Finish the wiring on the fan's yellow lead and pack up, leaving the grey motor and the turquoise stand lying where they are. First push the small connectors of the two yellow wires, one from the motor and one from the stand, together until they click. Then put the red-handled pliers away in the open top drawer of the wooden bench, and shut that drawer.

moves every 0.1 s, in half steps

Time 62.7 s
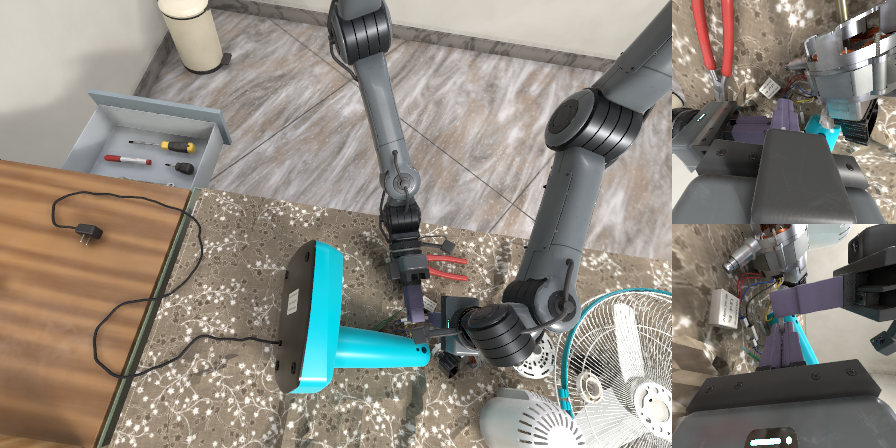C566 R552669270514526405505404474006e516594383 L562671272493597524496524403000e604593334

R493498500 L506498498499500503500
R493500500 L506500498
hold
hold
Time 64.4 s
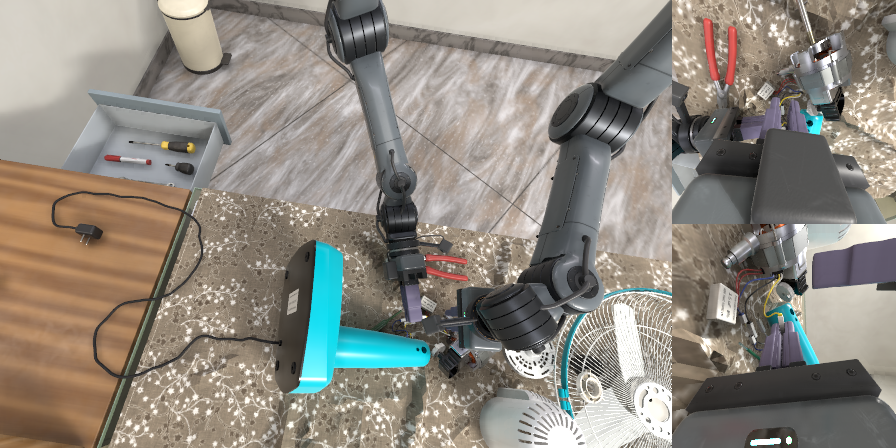C566 R551669270514526405505404474006e515594383 L569657269505599509494510401014e609595339

R500504500506500498500 L561424490487514487500
R500508500513500498500 L564436495491522490500
R500512500523502499500 L562450499494528494500
R500516500529502497500 L564460502495534496500
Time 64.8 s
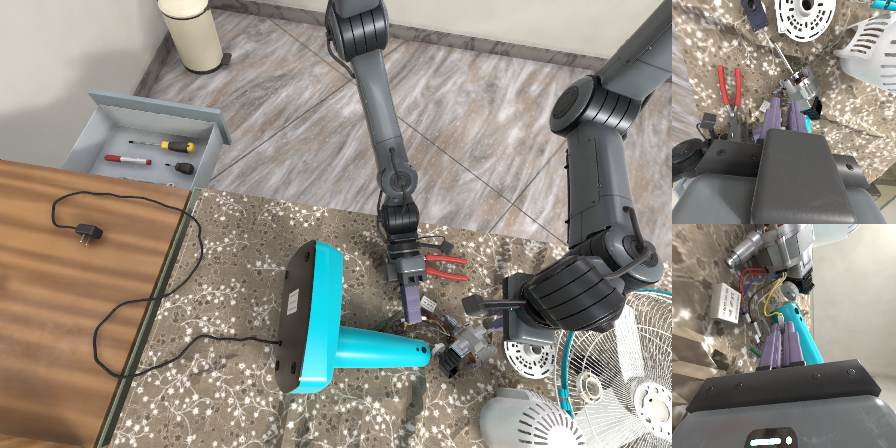C566 R551670270514536408503407464006e515594385 L582642268512599499479502402014e612597346

R501518502532502498500 L565464504495536496500
R500518500532502498500 L565464504495536496500e491500530
R500516500532502498500 L563464504495534496500
R500516500532500498500e496504491 L560466503497534495500
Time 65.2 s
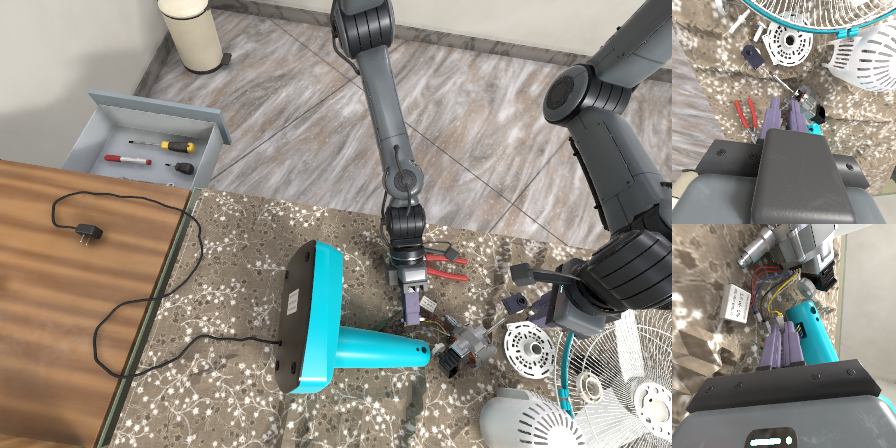C566 R551674270514557419500418443006e518593385 L596634269513599491453498412014e611597353

R501516502534500496500e484508484 L550472502498528497500e503502519
R497516502531502496500e492506481 L534480501499518498500
R501512504525502498500e503502486 L519490499499510498500
R501508502518500498514 L506496501
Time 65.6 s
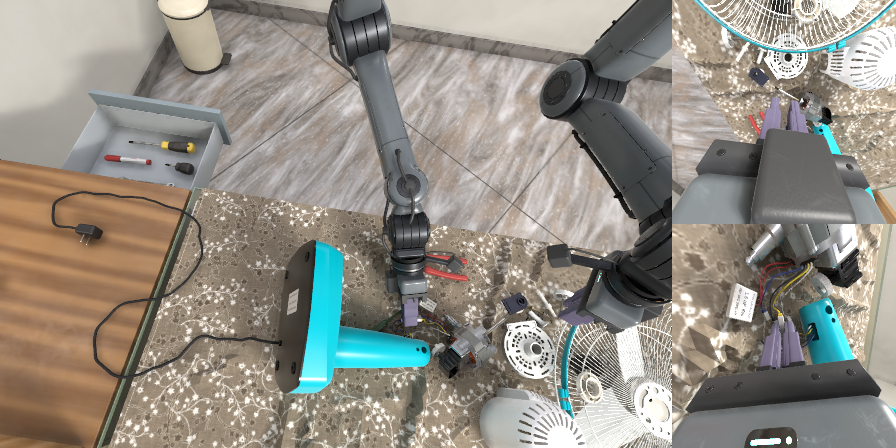C566 R551678271515573433498433426006e516594382 L604629269512598488440498420014e611597356

R501504502509500499508
hold
hold
hold
